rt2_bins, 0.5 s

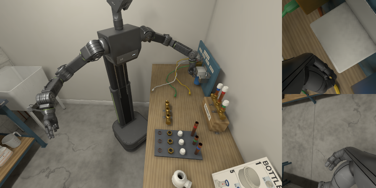R 305 -651 1117, 94 -10 -32, -34 -35 -88, 33, tips 13 16 104, 20 62 105, 6 62 105, -8 34 56, -18 33 50. L 407 543 994, 67 -39 -63, 49 -39 78, 0, tips 13 -36 103, 21 -43 106, 4 -42 105, -8 -34 50, -18 -33 45. Base. Camera 922 -495 1723, -60 45 -66, 63 77 -5

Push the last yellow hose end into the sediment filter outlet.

0 128 128 128 128 128 128 150 128 128 128 128 128 128 128 128 128 128 128 128 128 128 128 121 107 124 173 130 57 145 128 141 128 127 116 128 129 115 128 128 127 130 128 129 131 128 128 128
